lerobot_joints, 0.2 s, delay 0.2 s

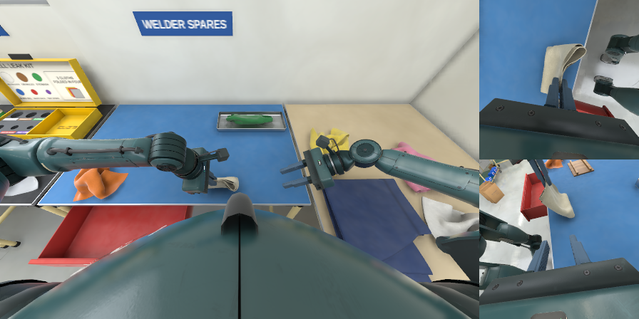R joints 49 68 -73 114 122 -44 -74, 370 -144 910, 1 82 -57, 100 -1 1, 41. L joints 72 45 -91 131 58 -72 -3, 361 84 907, 24 -26 -93, -97 0 -25, 4. Torso joints 415. Base. Head 0 52. Camera 105 0 1336, 62 0 -78, 0 -100 0
{"right_j1.pos": 48.6, "right_j2.pos": 68.5, "right_j3.pos": -73.0, "right_j4.pos": 113.8, "right_j5.pos": 121.7, "right_j6.pos": -44.1, "right_j7.pos": -73.7, "right_grip.pos": 37, "left_j1.pos": 72.1, "left_j2.pos": 45.3, "left_j3.pos": -91.0, "left_j4.pos": 130.9, "left_j5.pos": 57.8, "left_j6.pos": -72.1, "left_j7.pos": -3.4, "left_grip.pos": 4, "t1.pos": 415.0, "forward.pos": 0.0, "left.pos": 0.0, "turn_left.pos": 0.0, "pan.pos": 0.0, "tilt.pos": 51.5}

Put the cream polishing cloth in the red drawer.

{"right_j1.pos": 48.6, "right_j2.pos": 68.4, "right_j3.pos": -73.0, "right_j4.pos": 113.8, "right_j5.pos": 121.7, "right_j6.pos": -44.1, "right_j7.pos": -73.7, "right_grip.pos": 37, "left_j1.pos": 76.8, "left_j2.pos": 50.1, "left_j3.pos": -86.0, "left_j4.pos": 126.2, "left_j5.pos": 77.1, "left_j6.pos": -73.9, "left_j7.pos": -14.7, "left_grip.pos": 3, "t1.pos": 415.0, "forward.pos": 0.0, "left.pos": 0.0, "turn_left.pos": 0.0, "pan.pos": 0.0, "tilt.pos": 51.5}
